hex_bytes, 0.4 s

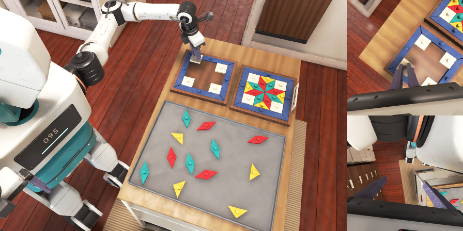R -384 710 123, 0 100 0, 56 0 83, 128. L 111 867 825, 23 97 12, 46 0 -89, 14. Base. Camera 936, 1 86 50, 100 -1 0

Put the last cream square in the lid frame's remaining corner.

8008008008008008000007D37F78A3800800800EF8800800800
